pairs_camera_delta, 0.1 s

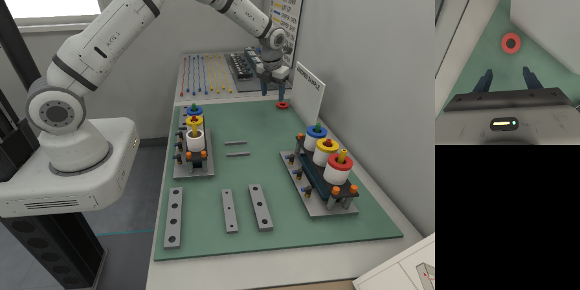R 216 -196 919, 17 70 69, 71 40 -58, 67. Base. Camera 1302, -3 -80 -59

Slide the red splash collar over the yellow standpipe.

position x=+40 y=-3 z=+30 rotation rx=+1.5 ry=+6.1 rz=+2.5 | base forward=+0 left=+0 turn_left=+0.0
